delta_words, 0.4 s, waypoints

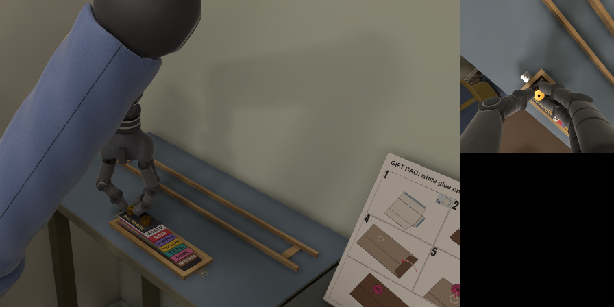R -183 721 1071, 1 100 0, 100 -1 -5, 10, tips 0 -17 177, 15 12 178, -15 19 178. Base. Camera 775, 2 48 87, 100 -4 0

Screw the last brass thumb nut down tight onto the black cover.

R right 3 up 1 away 2 cw 45 close 10t500505498i500497499m500496499 B500500500
